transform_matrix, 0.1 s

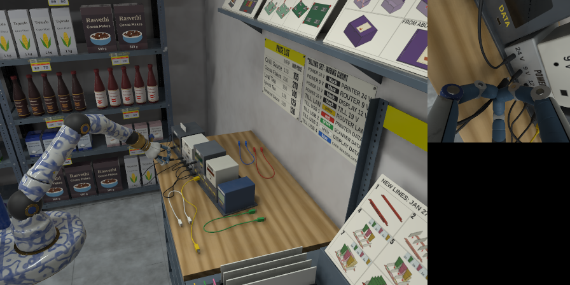R 690 290 906, 71 5 -70, 42 -83 36, 1, tips 0 -9 135, 3 3 132, -10 6 135. Base. Camera 261 -1183 1790, 38 80 -46, 90 -43 -2
matrix: 0.566 0.422 0.708 0.690 0.552 -0.832 0.053 0.290 0.611 0.361 -0.704 0.906; gripper: 0.001; thumb: 0.000 -0.009 0.135; index: 0.003 0.003 0.132; middle: -0.010 0.006 0.135
base: 0.000 0.000 0.000

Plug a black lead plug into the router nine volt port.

matrix: 0.604 0.444 0.661 0.681 0.555 -0.830 0.051 0.292 0.572 0.336 -0.748 0.881; gripper: 0.000; thumb: 0.000 0.000 0.128; index: -0.004 -0.002 0.126; middle: 0.001 -0.001 0.126
base: 0.000 0.000 -0.001
